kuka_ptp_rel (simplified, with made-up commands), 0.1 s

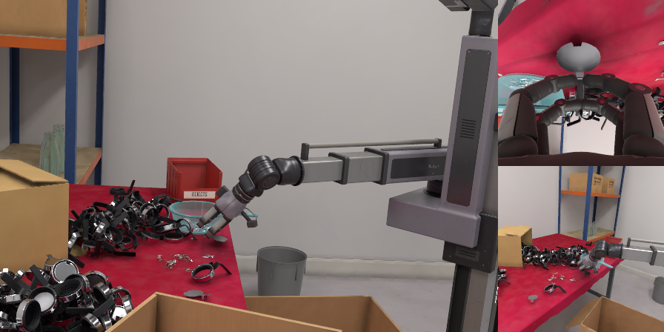R joints -71 121 123 -33 -66 -31, 439 736 36, 61 21 -77, -33 94 0, 5, tips 18 -11 131, 18 10 131, -18 6 129, -18 -6 129. Torso joints 615. Camera -774 2070 606, 61 -76 -20, -77 -64 7

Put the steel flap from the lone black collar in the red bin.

GRIP(0.0)
SET_torso({t1 10.4})
